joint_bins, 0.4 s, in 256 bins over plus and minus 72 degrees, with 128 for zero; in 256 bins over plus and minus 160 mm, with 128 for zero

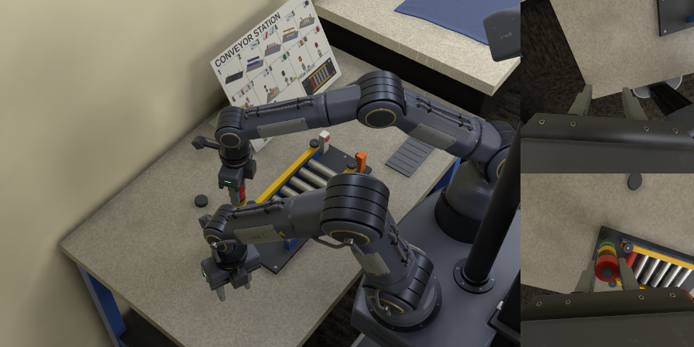R joints -50 72 -24 51 8 73 12, 508 171 200, 0 0 -100, 40 -91 0, 35. L joints 12 7 -14 117 -22 49 -33, 336 378 216, 0 0 -100, -36 -93 0, 48. Torso joints 580. Base. Camera -191 850 1447, 43 -47 -77, -76 -65 -3

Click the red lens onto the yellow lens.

128 129 128 128 128 126 128 1 128 128 128 128 128 128 128 111 128 128 128 128
